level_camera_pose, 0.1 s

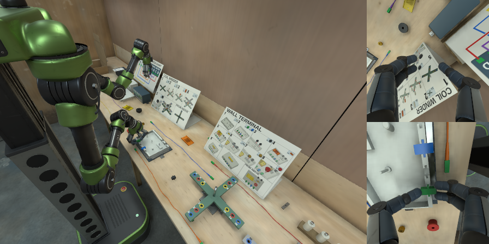R -267 753 760, 2 100 1, -80 2 -59, 21, tips 0 -20 129, 12 19 130, -12 19 131. L -257 498 1244, 0 100 0, 20 -1 98, 43, tips 0 30 146, 12 -30 147, -12 -30 147. Base. Camera 780, 2 61 79, 100 -2 0
R433688440502600501420502441021t500500500i500500500m500500500 L436625561500600500520499598043t500500500i500500500m500500500 B500500500

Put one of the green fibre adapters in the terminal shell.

R433689440502600501420502441007t500502499i500497499m500498499 L436625561500600501520499598044t500501501
